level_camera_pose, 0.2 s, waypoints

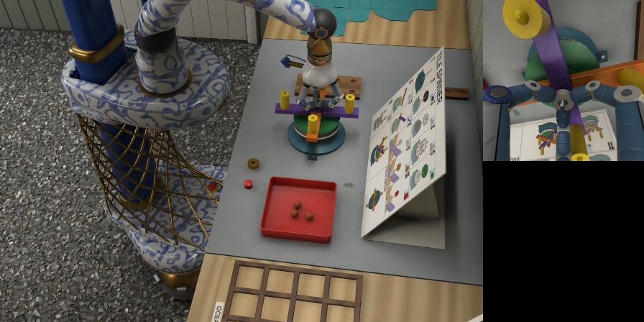R 122 1114 1215, -1 100 0, 82 1 57, 20, tips 0 -19 131, 16 9 131, -15 9 131. Base. Camera 1228, -5 73 68, 100 7 0
R530779554499600500582501557020t500500500i500500500m500500500 B500500500

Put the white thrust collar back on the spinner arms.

R530782554499600499582501557005t500508496i490494493m510494493
